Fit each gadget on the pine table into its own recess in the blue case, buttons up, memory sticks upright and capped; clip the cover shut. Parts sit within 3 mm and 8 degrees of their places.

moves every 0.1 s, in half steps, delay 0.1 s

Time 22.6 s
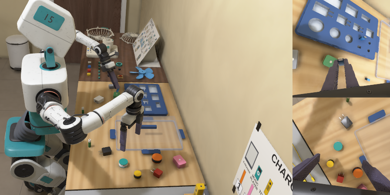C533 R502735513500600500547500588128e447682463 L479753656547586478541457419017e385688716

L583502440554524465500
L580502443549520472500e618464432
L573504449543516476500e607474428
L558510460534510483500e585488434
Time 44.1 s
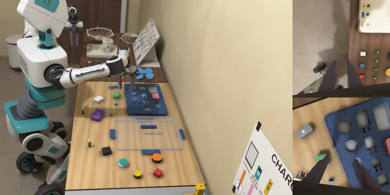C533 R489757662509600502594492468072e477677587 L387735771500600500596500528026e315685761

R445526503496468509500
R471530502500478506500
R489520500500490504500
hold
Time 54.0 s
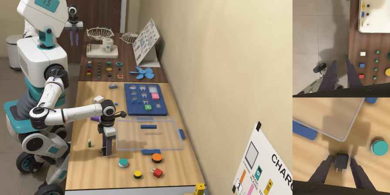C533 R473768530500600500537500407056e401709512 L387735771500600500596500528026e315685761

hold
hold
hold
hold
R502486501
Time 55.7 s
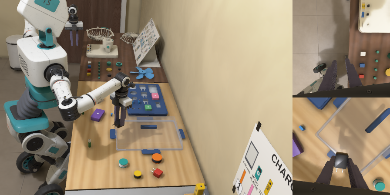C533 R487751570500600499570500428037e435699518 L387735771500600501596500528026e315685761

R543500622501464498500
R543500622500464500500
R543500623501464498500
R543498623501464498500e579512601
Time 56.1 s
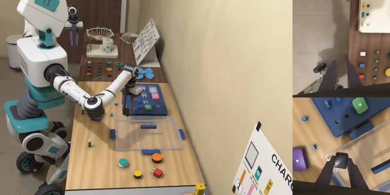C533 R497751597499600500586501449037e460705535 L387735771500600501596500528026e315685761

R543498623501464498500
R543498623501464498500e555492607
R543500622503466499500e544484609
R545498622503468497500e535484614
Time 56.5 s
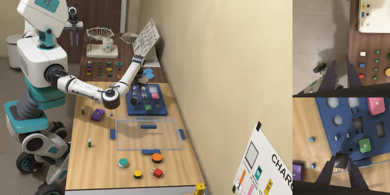C533 R506751624499600499597501475037e476706560 L387735771500600501596500528026e315685761

R543500622501468496500
R542502619501470496500
R539506609501476498500
R536514591501480498500
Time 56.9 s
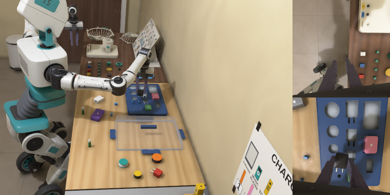C533 R515751651499600500600501499037e481703587 L387735771500600501596500528026e315685761

R529526569501484496500
R520534544503490497500
R512538520503494497500
R505530504501498498500
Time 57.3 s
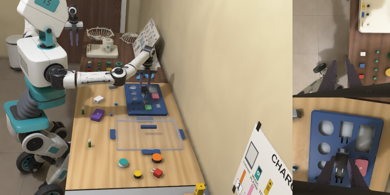C533 R521756667499600500599501511037e480702606 L387735771500600501596500528026e315685761

R503514499
hold
hold
hold
R500502500
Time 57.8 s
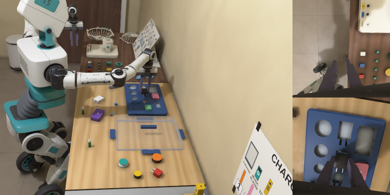C533 R522760667500600500599500512037e480704606 L387735771500600500596500528026e315685761

R500506500
R498510499
R498510499
R500510500
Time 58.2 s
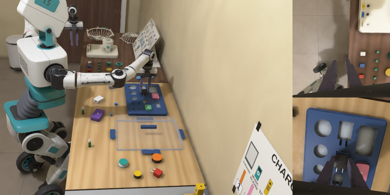C533 R521761667500600500599500512037e480705606 L387735771500600500596500528026e315685761

R500510500
R500510500
R500508500
R500508500
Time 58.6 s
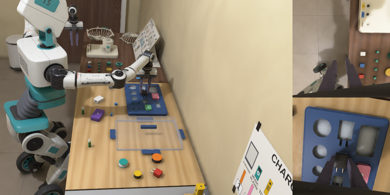C533 R521763667500600500599500512037e480706606 L387735771500600500596500528026e315685761

R500510500
R500508500
hold
hold
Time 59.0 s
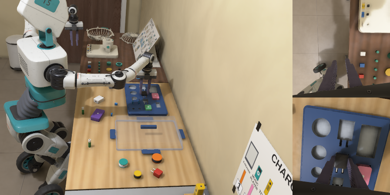C533 R521765667500600500599500512037e480707605 L387735771500600500596500528026e315685761

R500500500500500500523
hold
hold
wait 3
R500496500
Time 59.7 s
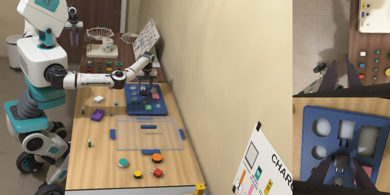C533 R521765667500600500599500512060e480707605 L387735771500600500596500528026e315685761

R500482500
R495470502
R477470510502498501500
R453478521504496501500
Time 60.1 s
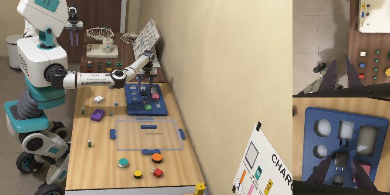C533 R521762667500600500599500512060e480705605 L387735771500600500596500528026e315685761

R426488532506492502500
R403496542509488504500
R386498551513484505500
R381500553515484506500
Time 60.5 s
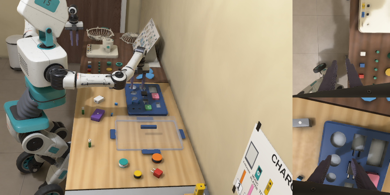C533 R506759674499600505598500518060e480706602 L387735771500600500596500528026e315685761

R382502551515484506500
R389502550513484505500
R404506543511488504500
R422510535509490504500
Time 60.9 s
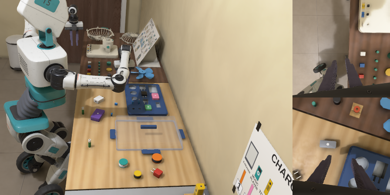C533 R480759685495599515595500530060e480710603 L387735771500600500596500528026e315685761

R446518524506492502500
R468522516504496501500
R484514507
hold
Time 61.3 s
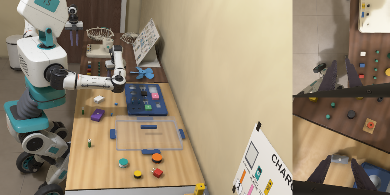C533 R468762691494598519594499535060e479713605 L387735771500600500596500528026e315685761

hold
hold
R501500498499500502516
hold
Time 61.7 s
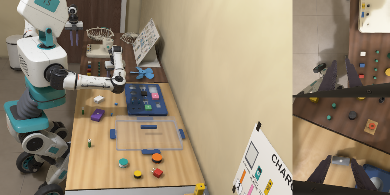C533 R467762691493598520594500535060e479714605 L387735771500600500596500528026e315685761

R500500500500500500500
hold
hold
hold
R500506500
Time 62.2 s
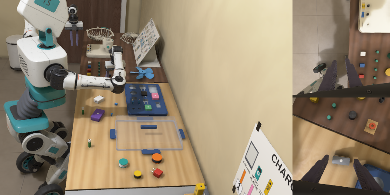C533 R467763691493598519594500535076e479714605 L387735771500600500596500528026e315685761

R500516500
R502524501
R502522501
R500516500
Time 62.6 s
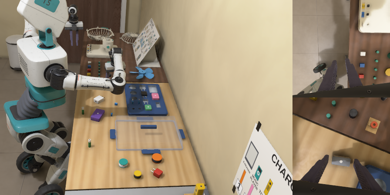C533 R467766691493598519594500535076e479715605 L387735771500600500596500528026e315685761

R500508500
hold
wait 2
R500500500500500500470
hold
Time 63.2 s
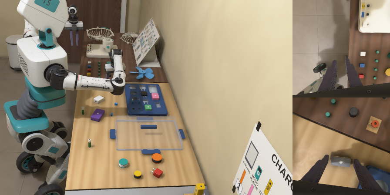C533 R468768691493598519594500535076e479716605 L387735771500600500596500528026e315685761

hold
hold
hold
hold
R501488498
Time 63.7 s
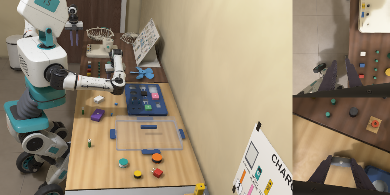C533 R468768692493598519594500535057e479716605 L387735771500600500596500528026e315685761

R503466497500504500500
R514450491500512500500
R529448479500522500500
R550458465500534500500
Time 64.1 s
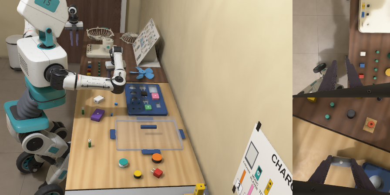C533 R469761691494598520595500531057e479713604 L387735771500600500596500528026e315685761

R572472453500544500500
R589484440500556500500
R603494432500568500500
R606498429498574499500
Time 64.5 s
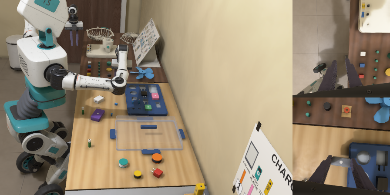C533 R484755680500598521600500498057e481710594 L387735771500600500596500528026e315685761

R604502431498576499500
R604500431499576497500
R604500431501578498500
R604500431500576500500
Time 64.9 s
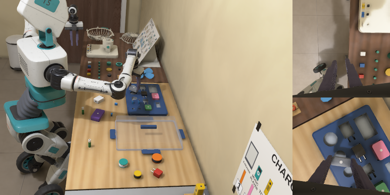C533 R507755665512598517583500444057e481709583 L387735771500600500596500528026e315685761

R607500428498574499500
R604500431499568497500
R595500438499558497500
R579502449499546497500
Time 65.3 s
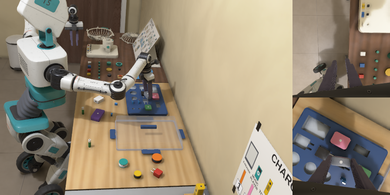C533 R530755649518598508540500408057e481708580 L387735771500600500596500528026e315685761

R562506462499532497500
R542512475501520498500
R522520487501510498500
R508520495
